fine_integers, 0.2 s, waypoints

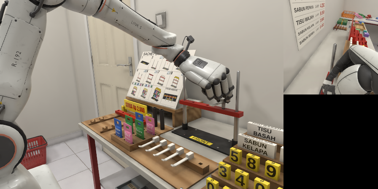R 740 -108 179, 49 -6 -87, -3 -100 5, 0, tips 22 51 176, 23 82 178, 9 64 89, -14 61 79, -31 59 72. Base. Camera 89 -515 376, 57 79 -22, 80 -60 -7
74006,-10802,17945,29875,-198,7754,45,2246,5132,17628,2293,8200,17779,942,6414,8850,-1450,6085,7936,-3126,5917,7223,0,0,0

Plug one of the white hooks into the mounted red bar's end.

73959,-10857,17479,29860,-164,7756,0,2374,5913,17413,2386,7520,17563,936,6412,8833,-1481,6133,7898,-3041,5863,7271,40,-13,-3
